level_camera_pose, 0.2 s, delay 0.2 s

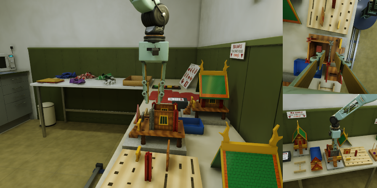R 53 204 778, 0 100 0, -99 0 16, 40. Camera 427, 0 23 97, 100 0 0
R513551444500600500401500516040

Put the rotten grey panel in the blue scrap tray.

R513561445500600500401500515000
